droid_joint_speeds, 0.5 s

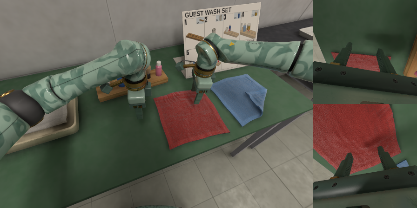R joints 96 29 -103 82 -117 90 -63, 552 -165 884, 0 0 -100, 100 0 0, 60. L joints 73 20 -68 100 118 -135 39, 459 61 917, -1 1 -100, 99 11 -1, 60. Torso joints 302. Base. Head 0 52. Camera 156 0 1330, 62 0 -79, 0 -100 0

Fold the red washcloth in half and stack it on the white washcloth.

[0.10, 0.32, -0.09, 0.18, 0.05, -0.03, -0.61, 0.45, -0.01, -0.63, -0.02, -0.72, -0.37, 0.15, 0.06, 0.46, 0.002, 0.000, 0.000, 0.000, 0.00, 0.00]
